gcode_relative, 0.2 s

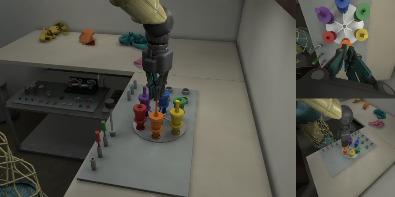R 720 -386 202, 0 -1 -100, 53 -85 0, 6. Camera 392 -1030 627, 36 77 -53, 91 -42 0

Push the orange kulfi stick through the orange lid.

G91 G1 X-0.1 Y-0.7 Z-24.7 A0.0 B0.0 C0.0 S0.0
